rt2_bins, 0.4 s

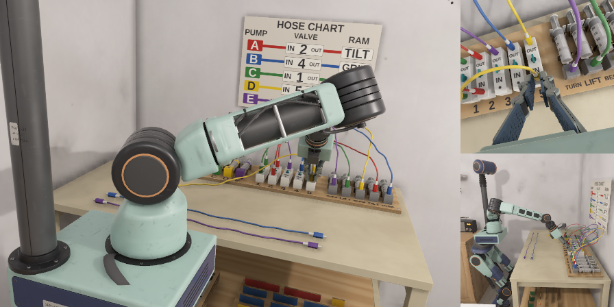R 673 -242 870, 59 1 -80, 0 -100 -1, 13. Camera -521 -281 1295, 92 24 -31, 28 -96 7

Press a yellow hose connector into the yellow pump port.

0 128 128 127 128 129 128 200
